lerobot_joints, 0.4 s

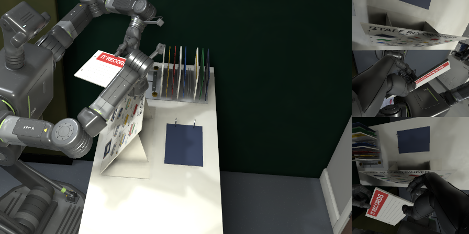R joints 109 12 -68 73 120 -97 100, 408 90 367, -69 57 -45, 53 -1 -85, 34, tips 15 22 124, 24 72 125, 6 71 125, -10 40 66, -21 39 60. L joints 142 80 -116 107 152 -92 94, 315 244 335, -43 -90 -8, -22 2 97, 1, tips 15 -38 124, 24 -54 125, 7 -54 124, -10 -43 56, -22 -42 51. Torso joints 235. Base. Camera 795 -1130 1383, -12 72 -68, 97 24 9
{"right_j1.pos": 109.5, "right_j2.pos": 11.6, "right_j3.pos": -68.0, "right_j4.pos": 73.1, "right_j5.pos": 120.2, "right_j6.pos": -96.7, "right_j7.pos": 99.8, "right_grip.pos": 36, "right_thumb_x.pos": 15.1, "right_thumb_y.pos": 22.1, "right_thumb_z.pos": 124.4, "right_index_x.pos": 23.6, "right_index_y.pos": 71.6, "right_index_z.pos": 125.4, "right_middle_x.pos": 6.0, "right_middle_y.pos": 71.3, "right_middle_z.pos": 125.3, "right_ring_x.pos": -9.7, "right_ring_y.pos": 40.5, "right_ring_z.pos": 66.2, "right_little_x.pos": -21.5, "right_little_y.pos": 38.9, "right_little_z.pos": 59.9, "left_j1.pos": 141.7, "left_j2.pos": 79.8, "left_j3.pos": -115.8, "left_j4.pos": 107.2, "left_j5.pos": 151.6, "left_j6.pos": -92.1, "left_j7.pos": 94.0, "left_grip.pos": 1, "left_thumb_x.pos": 14.7, "left_thumb_y.pos": -38.3, "left_thumb_z.pos": 124.2, "left_index_x.pos": 23.7, "left_index_y.pos": -54.4, "left_index_z.pos": 124.7, "left_middle_x.pos": 6.9, "left_middle_y.pos": -54.4, "left_middle_z.pos": 123.6, "left_ring_x.pos": -10.1, "left_ring_y.pos": -43.0, "left_ring_z.pos": 55.7, "left_little_x.pos": -21.8, "left_little_y.pos": -41.7, "left_little_z.pos": 50.6, "t1.pos": 234.6, "forward.pos": 0.0, "left.pos": 0.0, "turn_left.pos": 0.0}

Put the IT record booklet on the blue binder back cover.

{"right_j1.pos": 105.8, "right_j2.pos": 12.5, "right_j3.pos": -66.8, "right_j4.pos": 74.5, "right_j5.pos": 122.3, "right_j6.pos": -95.0, "right_j7.pos": 99.6, "right_grip.pos": 24, "right_thumb_x.pos": 15.1, "right_thumb_y.pos": 28.1, "right_thumb_z.pos": 124.4, "right_index_x.pos": 23.6, "right_index_y.pos": 66.6, "right_index_z.pos": 125.4, "right_middle_x.pos": 6.0, "right_middle_y.pos": 66.3, "right_middle_z.pos": 125.3, "right_ring_x.pos": -9.7, "right_ring_y.pos": 40.8, "right_ring_z.pos": 66.2, "right_little_x.pos": -20.5, "right_little_y.pos": 38.9, "right_little_z.pos": 59.9, "left_j1.pos": 141.6, "left_j2.pos": 79.7, "left_j3.pos": -115.9, "left_j4.pos": 107.1, "left_j5.pos": 151.7, "left_j6.pos": -92.1, "left_j7.pos": 93.9, "left_grip.pos": 0, "left_thumb_x.pos": 16.0, "left_thumb_y.pos": -60.6, "left_thumb_z.pos": 115.0, "left_index_x.pos": 21.6, "left_index_y.pos": -45.5, "left_index_z.pos": 121.6, "left_middle_x.pos": 5.9, "left_middle_y.pos": -46.2, "left_middle_z.pos": 119.7, "left_ring_x.pos": -10.2, "left_ring_y.pos": -43.3, "left_ring_z.pos": 55.6, "left_little_x.pos": -21.4, "left_little_y.pos": -41.7, "left_little_z.pos": 50.5, "t1.pos": 234.7, "forward.pos": 0.0, "left.pos": -0.1, "turn_left.pos": 0.0}
